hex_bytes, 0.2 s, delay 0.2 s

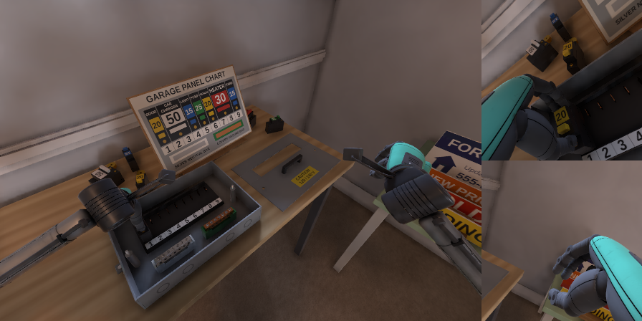R 334 352 363, 14 83 54, 62 -50 60, 20, tips 15 29 124, 24 64 125, 6 65 126, -10 40 66, -21 39 60. L -255 461 285, 2 100 3, 65 1 -76, 38, tips 15 -20 124, 24 -73 125, 7 -73 124, -10 -43 56, -22 -42 51. Base. Camera 535, 0 68 74, 100 0 0

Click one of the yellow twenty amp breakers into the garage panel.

800800800800800800CA7800800800800800800800800800800800800800800800800800759800800800C2E800800800800800800800800800800800800800800800800800800
